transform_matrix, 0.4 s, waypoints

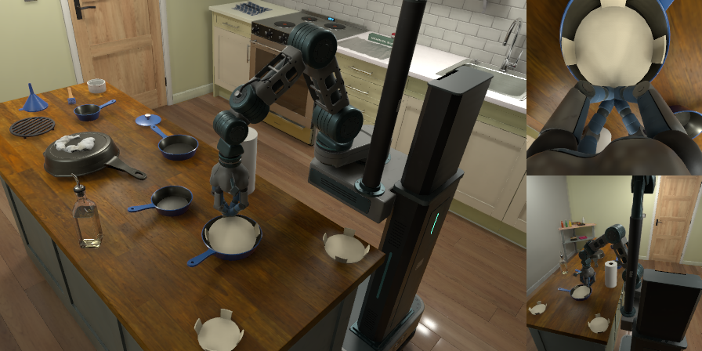R 170 508 63, 0 0 -100, 98 20 0, 2, tips 0 -10 155, 9 0 156, 0 11 156, -11 0 156. Base. Camera -539 1118 818, 57 -60 -56, -69 -72 5
matrix: -0.202 0.979 0.000 0.170 0.979 0.202 0.000 0.508 0.000 0.000 -1.000 0.063; gripper: 0.002; thumb: 0.000 -0.010 0.155; index: 0.009 0.000 0.156; middle: 0.000 0.011 0.156; ring: -0.011 0.000 0.156
base: 0.000 0.000 0.000

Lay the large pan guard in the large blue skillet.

matrix: -0.201 0.979 0.001 0.171 0.979 0.201 0.001 0.508 0.000 0.001 -1.000 0.051; gripper: 0.000; thumb: 0.000 0.009 0.143; index: -0.021 0.001 0.132; middle: -0.002 -0.023 0.129; ring: 0.022 0.001 0.130
base: 0.000 0.000 -0.001
